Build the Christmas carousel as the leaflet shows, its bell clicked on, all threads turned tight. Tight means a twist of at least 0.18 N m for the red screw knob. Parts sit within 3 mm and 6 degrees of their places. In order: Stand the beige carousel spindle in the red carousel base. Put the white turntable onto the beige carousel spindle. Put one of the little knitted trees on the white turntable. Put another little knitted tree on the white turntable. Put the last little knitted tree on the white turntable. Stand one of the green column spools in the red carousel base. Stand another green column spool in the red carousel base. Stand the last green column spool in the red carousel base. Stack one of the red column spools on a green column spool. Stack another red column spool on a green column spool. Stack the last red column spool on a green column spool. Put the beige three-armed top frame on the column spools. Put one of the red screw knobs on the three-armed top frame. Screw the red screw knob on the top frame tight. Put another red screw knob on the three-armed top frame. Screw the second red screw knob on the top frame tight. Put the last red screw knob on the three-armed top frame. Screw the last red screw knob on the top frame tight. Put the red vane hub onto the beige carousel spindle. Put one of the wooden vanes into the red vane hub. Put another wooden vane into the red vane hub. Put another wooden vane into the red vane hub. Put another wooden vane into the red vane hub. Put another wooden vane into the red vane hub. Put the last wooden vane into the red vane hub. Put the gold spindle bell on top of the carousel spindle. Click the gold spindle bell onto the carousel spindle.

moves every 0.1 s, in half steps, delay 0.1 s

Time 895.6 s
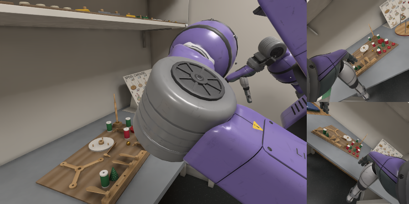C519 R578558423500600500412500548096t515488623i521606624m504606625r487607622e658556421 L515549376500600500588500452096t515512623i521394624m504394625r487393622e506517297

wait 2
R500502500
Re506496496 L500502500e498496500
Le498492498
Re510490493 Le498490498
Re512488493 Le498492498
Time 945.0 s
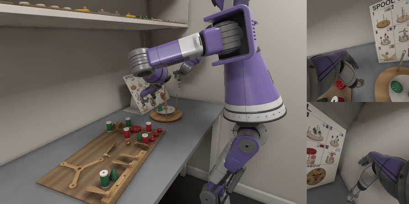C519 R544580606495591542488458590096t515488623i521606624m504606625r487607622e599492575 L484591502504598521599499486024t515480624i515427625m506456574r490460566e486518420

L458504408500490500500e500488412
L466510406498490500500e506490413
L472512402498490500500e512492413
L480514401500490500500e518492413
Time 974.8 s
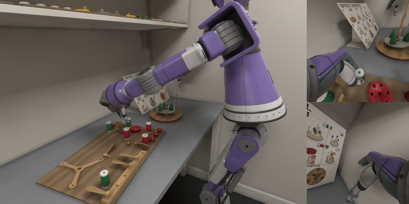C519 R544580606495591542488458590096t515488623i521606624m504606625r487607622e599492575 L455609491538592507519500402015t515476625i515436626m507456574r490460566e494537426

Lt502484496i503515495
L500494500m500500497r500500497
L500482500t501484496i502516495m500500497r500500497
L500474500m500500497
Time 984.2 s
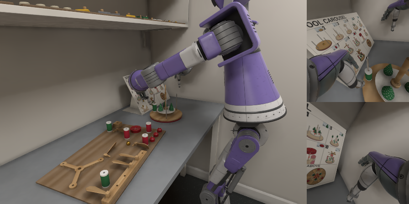C519 R544580606495591542488458590096t515488623i521606624m504606625r487607622e599492575 L483596536539591512524502403027t515482625i515424626m506457574r490460566e496534440

L429482424504472494500
L429488422503468492500
L427492423503466492500
L427494423504466494500
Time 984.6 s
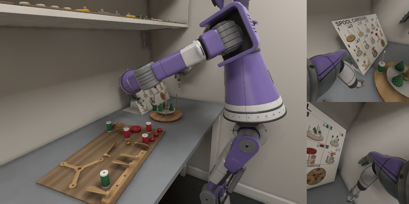C519 R544580606495591542488458590096t515488623i521606624m504606625r487607622e599492575 L467593519539589524547503412027t515482625i515424626m506457574r490460566e491532422

L431498424504464494500
L429502424504464494500e498490438
L429502424504466494500e499490448
L427504423504466494500e503494454
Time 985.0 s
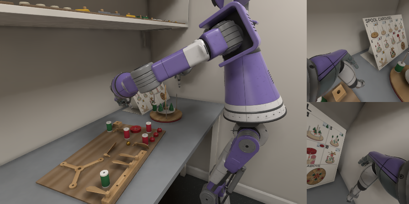C519 R544580606495591542488458590096t515488623i521606624m504606625r487607622e599492575 L452593502535586536569503428027t515482625i515424626m506457574r490460566e491530408

L427510423504466494500e508500461
L427516423504468494500e508506471
L429522426504474496500e509512483
L442528440502480496500
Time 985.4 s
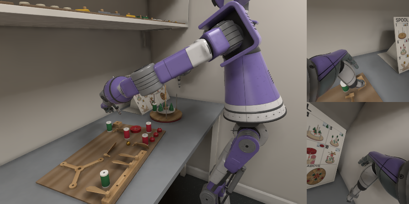C519 R544580606495591542488458590096t515488623i521606624m504606625r487607622e599492575 L436596486529584546584501445027t515482625i515424626m506457574r490460566e493532402

L459534459502484498500
L477530477500490500500
L491516491
L498502498
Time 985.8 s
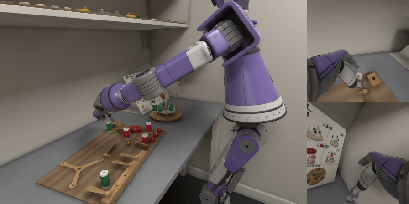C519 R544580606495591542488458590096t515488623i521606624m504606625r487607622e599492575 L430601480526583549588500452027t515482625i515424626m506457574r490460566e494535404

L500500500500500500500
hold
hold
L500516500
L500530500
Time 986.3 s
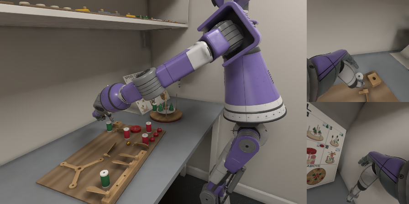C519 R544580606495591542488458590096t515488623i521606624m504606625r487607622e599492575 L429603479526583549588500452027t515482625i515424626m506457574r490460566e494536405

L500536502
L496534502
L498536500500500500500
L500532500
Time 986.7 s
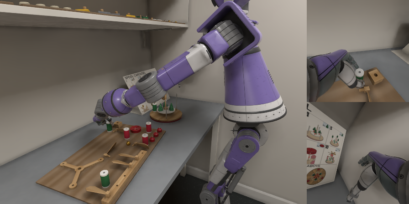C519 R544580606495591542488458590096t515488623i521606624m504606625r487607622e599492575 L429610480527583549588500452027t515482625i515424626m506457574r490460566e496541412

L500518500500500500500
L500506500
hold
hold
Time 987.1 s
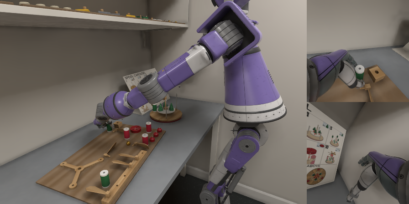C519 R544580606495591542488458590096t515488623i521606624m504606625r487607622e599492575 L429613480527583549588500452027t515482625i515424626m506457574r490460566e497542414

Lt500497500i500504500
Lt500495500i500506500
Lt500495500i500507500
Lt500495500i500507500
Lt500495500i500507500
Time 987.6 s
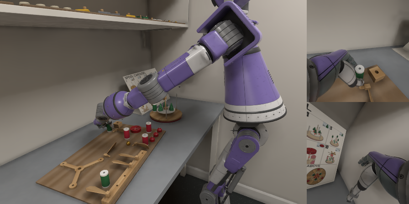C519 R544580606495591542488458590096t515488623i521606624m504606625r487607622e599492575 L429613480527583549588500452018t515477625i515431626m506457574r490460566e497542414

Lt500495500i500507500
Lt500498500
Lt500494499i501507498
Lt501489497i502512496m500500497r500500497
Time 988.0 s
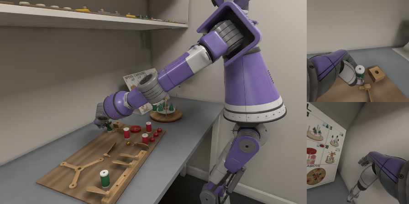C519 R544580606495591542488458590096t515488623i521606624m504606625r487607622e599492575 L429613480527583549588500452014t515475625i515435626m506457574r490460566e497542414

Lt501484495i502515494
L500498500i502514495m500500497r500500497
L500488500t501483496i502515496m500500497r500500497
L500476500m500500497
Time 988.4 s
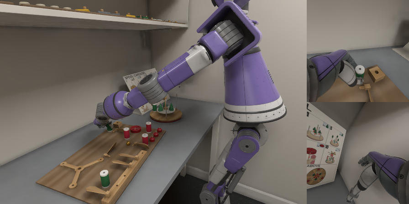C519 R544580606495591542488458590096t515488623i521606624m504606625r487607622e599492575 L429612480527583549588500452013t515474624i515436625m506457570r490459562e496541413

L500472498m500500497r500500497
L502470500
L510464505500502500500m500500497r500499497
L525458508
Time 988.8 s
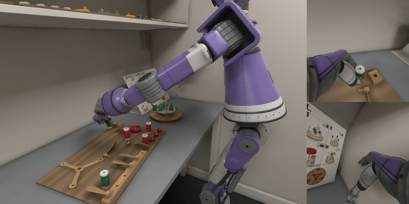C519 R544580606495591542488458590096t515488623i521606624m504606625r487607622e599492575 L430605480527583549587500452013t515473625i515436626m506456567r490459559e495538406

L547452515500504500500i503516495m500500497r500499498e488456443
L566450522
L580452525500506498500m500499498r500499499
L586454529502508498500
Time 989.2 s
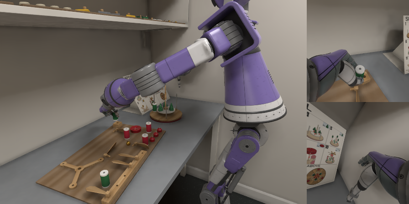C519 R544580606495591542488458590096t515488623i521606624m504606625r487607622e599492575 L443594484528583548586501449013t515473625i516436626m506456564r490458557e493527394

L588456530502508498500
L588460530500508498500
L590462530500508498500
L590462532500508498500
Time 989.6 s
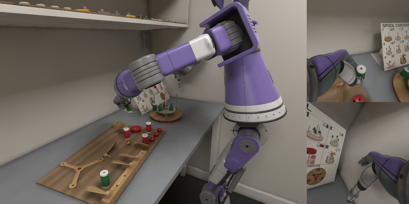C519 R544580606495591542488458590096t515488623i521606624m504606625r487607622e599492575 L463585491531583546583501444012t515473625i516436626m506455563r490457556e493522388

L592464532500508498500
L590468530500508498500
L592470530500508500500
L592472532500508500500e499510512
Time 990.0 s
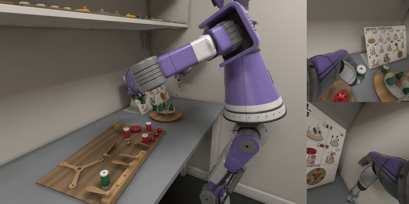C519 R544580606495591542488458590096t515488623i521606624m504606625r487607622e599492575 L483578498533583544580500440012t515473625i516436626m506455563r490457556e495524388

L592474532502508498500t503484496i502516495r500499499e497512520
L592478532502508498500e498520526
L592486530500506500500e498528534
L584494529500506500500
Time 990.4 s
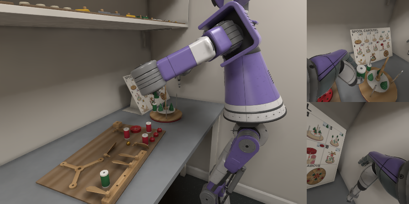C519 R544580606495591542488458590096t515488623i521606624m504606625r487607622e599492575 L503573505536583543577500436012t516473625i516436626m506455563r490457555e494528393

L568506524
L545518515
L524514506500502500500
hold
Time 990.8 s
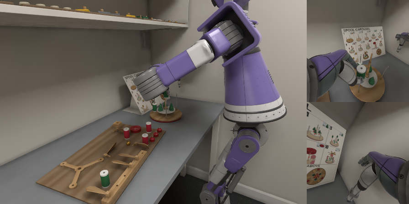C519 R544580606495591542488458590096t515488623i521606624m504606625r487607622e599492575 L514575509537583542575500434012t516473625i516436626m506455563r490457555e495534399

hold
hold
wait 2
L494506498502500504500
L490510499504500506500
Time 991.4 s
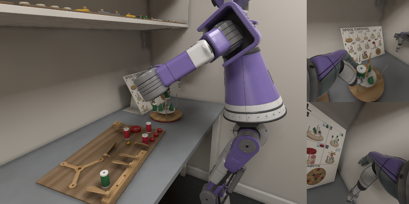C519 R544580606495591542488458590096t515488623i521606624m504606625r487607622e599492575 L513576509536583543575502434012t516473625i516436626m506455563r490457555e495535398

L492508499504500504500
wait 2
L502500500
hold
L502504500
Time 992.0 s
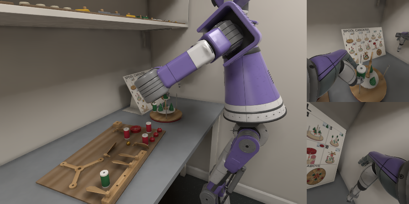C519 R544580606495591542488458590096t515488623i521606624m504606625r487607622e599492575 L512577508535583544575504434012t516473625i516436626m506455563r490457555e496535397

L502508500t500484495
L500508500
L500508500
L500510500
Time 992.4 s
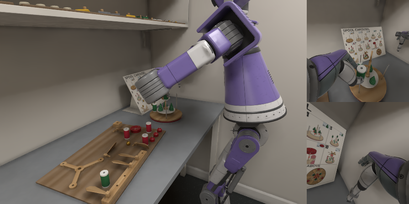C519 R544580606495591542488458590096t515488623i521606624m504606625r487607622e599492575 L513578508535583545575504434012t516473624i516436626m506455563r490457555e497536397

L500496500
hold
hold
hold
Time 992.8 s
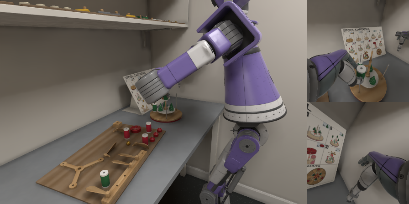C519 R544580606495591542488458590096t515488623i521606624m504606625r487607622e599492575 L513578508535583544575504434012t515473624i516436626m506455563r490457555e496536397

hold
hold
L500492500t502485496
L500484500
hold
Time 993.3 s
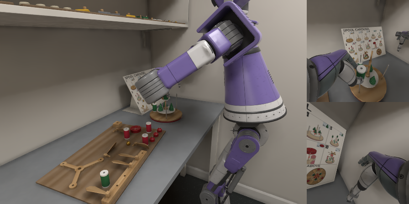C519 R544580606495591542488458590096t515488623i521606624m504606625r487607622e599492575 L513577508535583544575504434012t515473624i516436626m506455563r490457555e496535397

hold
L500500500
hold
L500500500
L500504500
L498508500500502498500
